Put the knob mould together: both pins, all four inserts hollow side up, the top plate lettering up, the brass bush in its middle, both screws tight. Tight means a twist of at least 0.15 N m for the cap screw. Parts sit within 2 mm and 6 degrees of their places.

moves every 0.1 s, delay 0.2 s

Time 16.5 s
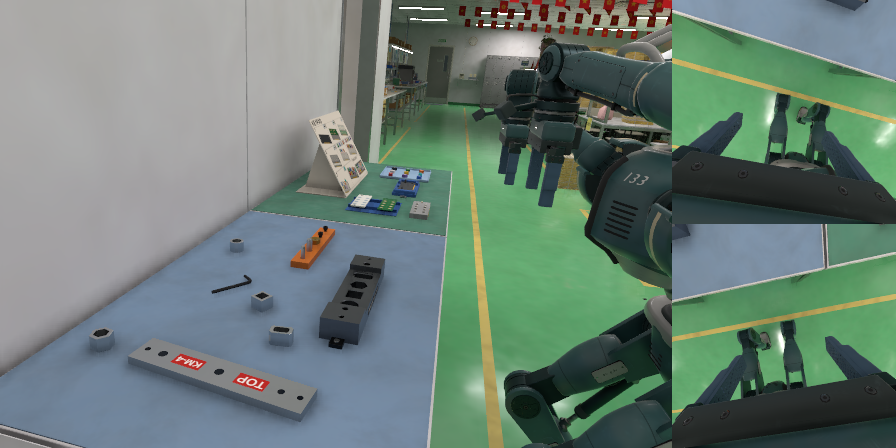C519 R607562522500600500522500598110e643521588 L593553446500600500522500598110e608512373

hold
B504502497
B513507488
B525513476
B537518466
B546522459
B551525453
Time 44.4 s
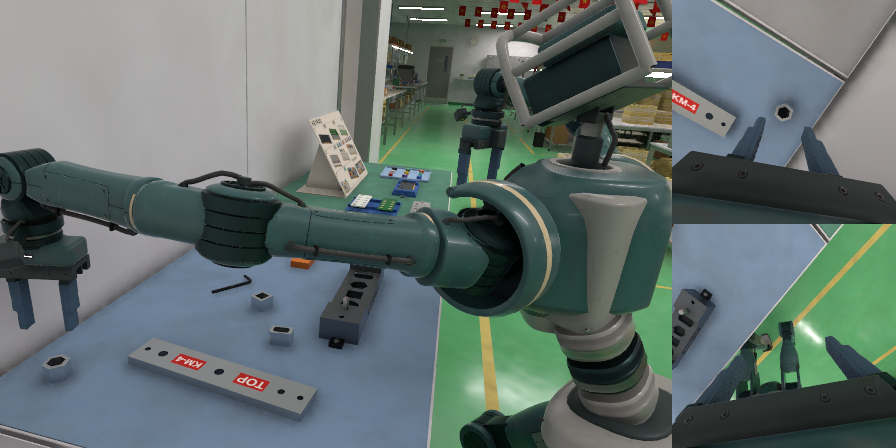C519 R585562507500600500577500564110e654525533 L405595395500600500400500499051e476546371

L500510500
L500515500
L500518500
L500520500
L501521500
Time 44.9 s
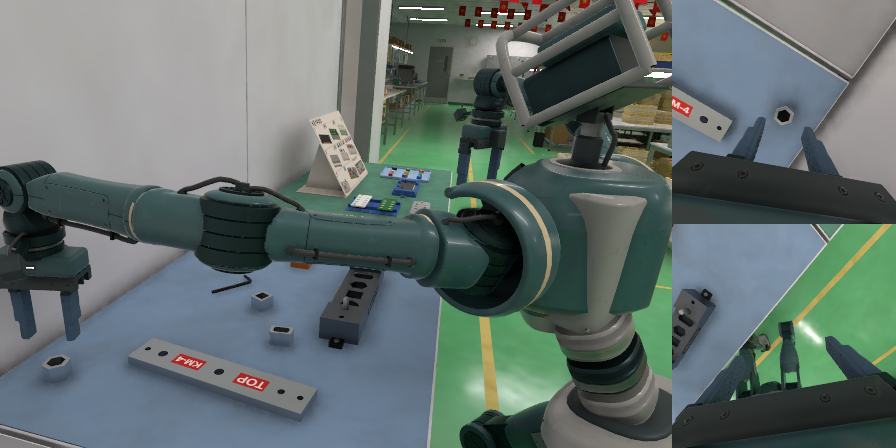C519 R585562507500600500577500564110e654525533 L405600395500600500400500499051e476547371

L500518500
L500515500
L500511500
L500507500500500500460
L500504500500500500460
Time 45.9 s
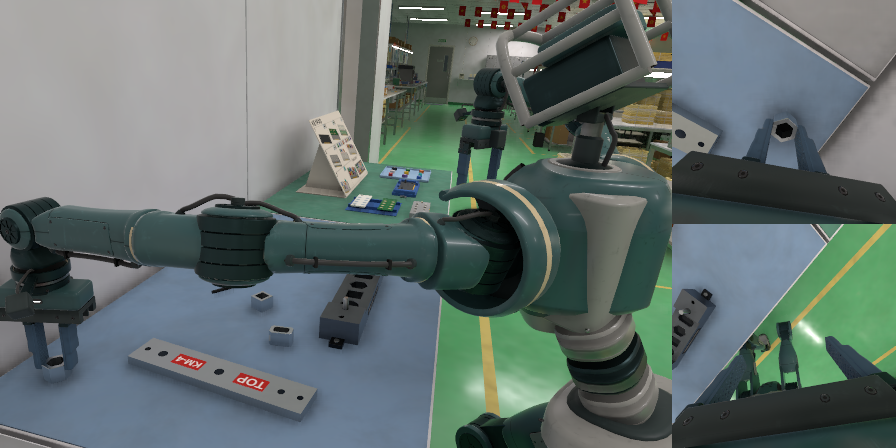C519 R585562507500600500577500564110e654525533 L405612395500600500400500499031e476551370

L501474501
L504468503
L508469506
L513473510
L518477513
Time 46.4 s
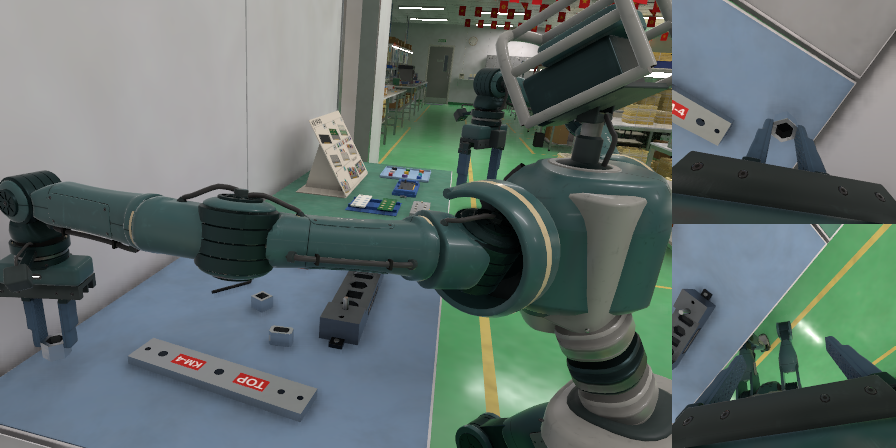C519 R585562507500600500577500564110e654525533 L406601395500600500400500499031e477549369

L523483516500502500500
L528490519501506499500
L535495524501510499500
L542498530500513499500e508504484
L548499534500513499500e506503488
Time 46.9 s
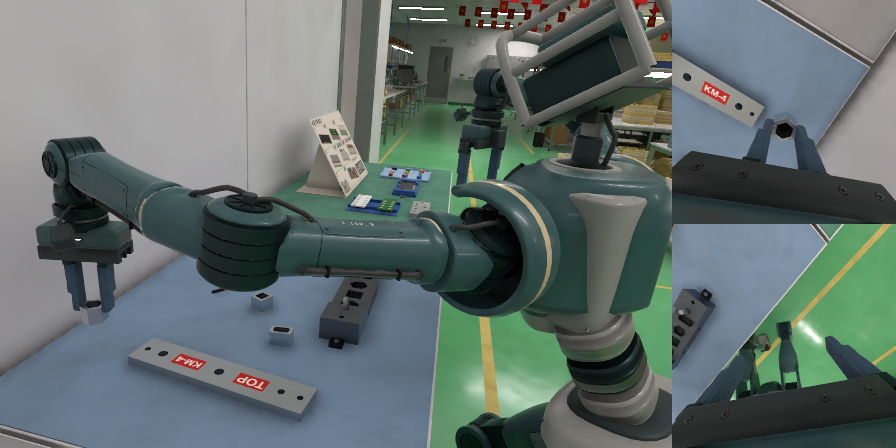C519 R585562507500600500577500564110e654525533 L419591403500600500400500505031e480547361

L552500536501511499500e504502492
L554500537501511499500e503500495
L554500537500511499500
L554500538500511499500
L554500538501511499500
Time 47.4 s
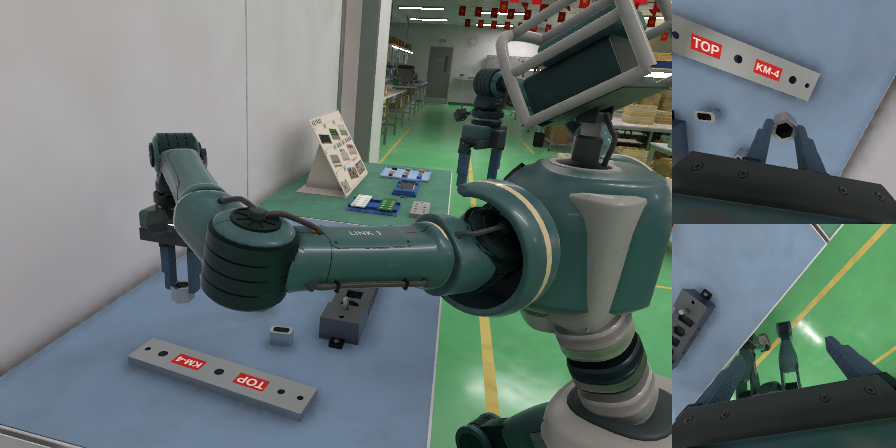C519 R585562507500600500577500564110e653525533 L447591421499600500404499528031e482548355

L554499538501511499500
L554499538500511499500e492482524
L554500538500511499500e492478530
L554500538500511499500e492479535
L554500538501511499500e494478542
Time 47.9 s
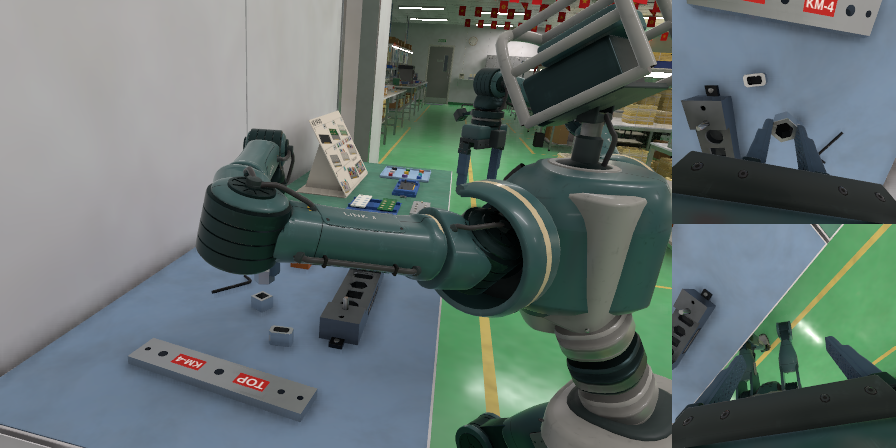C519 R585562507500600500577500564110e653525533 L478591440499600500412499547031e480543363

L554499537501511499500
L550499535500511499500
L544501531500510499500
L535503525501508499500
L527507518501506499500
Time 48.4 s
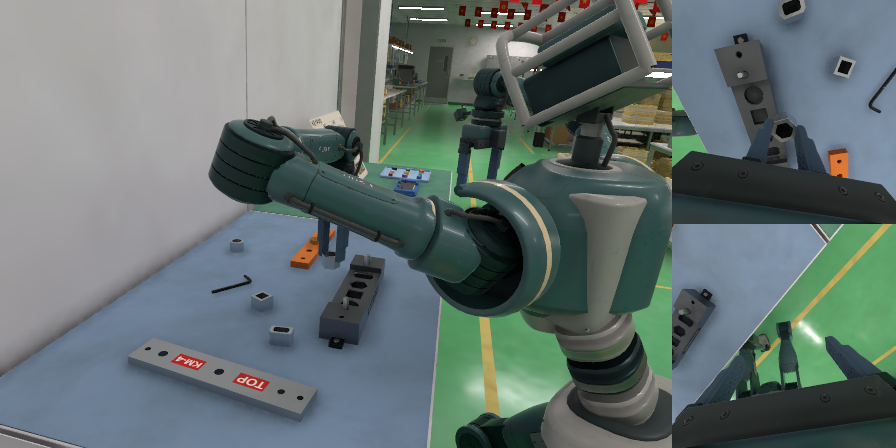C519 R585562507500600500577500564110e653525533 L509591459499600500425500566031e478530391

L519514514500504499500e502498524
L513521510e501502520
L507522505e499506512
L502519502e498507506
L500511501
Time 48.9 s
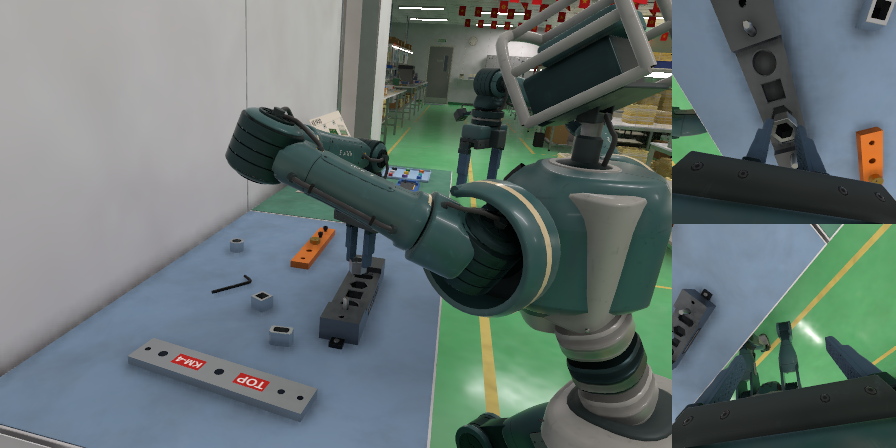C519 R585562507500600500577500564110e653525533 L519598465500600499429500570031e479529402

L500504500
hold
L500500500
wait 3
L501500499
L501501499
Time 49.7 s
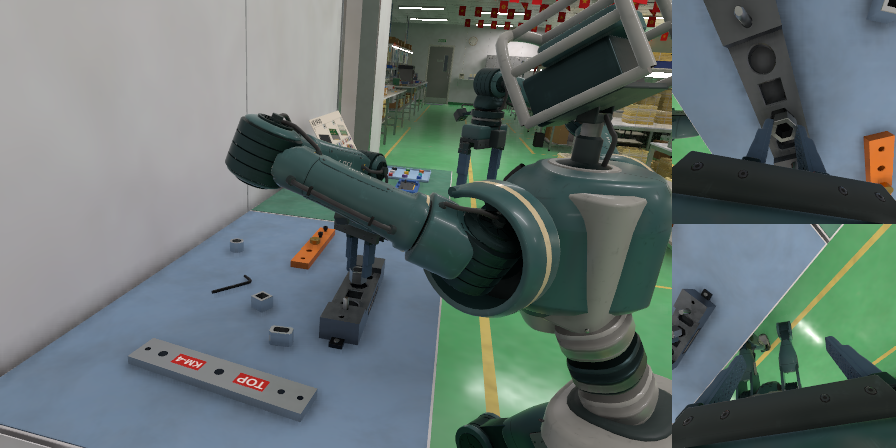C519 R585562507500600500577500564110e654525533 L519603466500600500429500570031e479531404

L502502499
L502503498
L501503498
L500503499
L500504500
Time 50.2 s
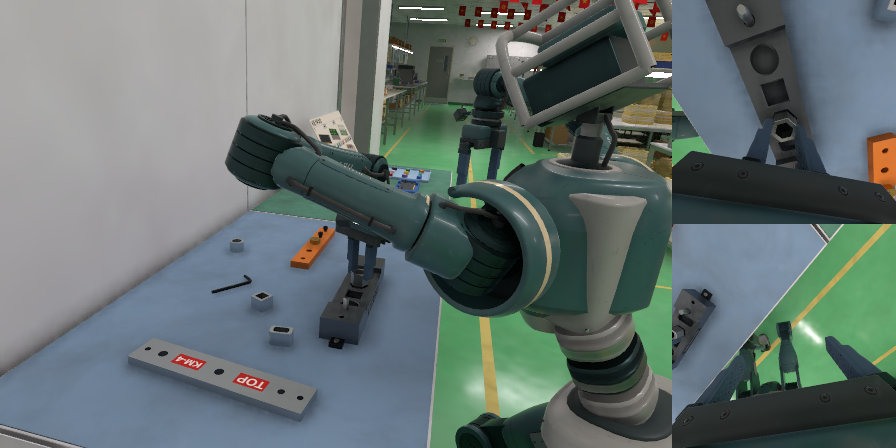C519 R585562507500600500577500564110e654525533 L520604465500600500429500570031e479532404

L500504501
L500504500
L500504500
L500505500
L500505500
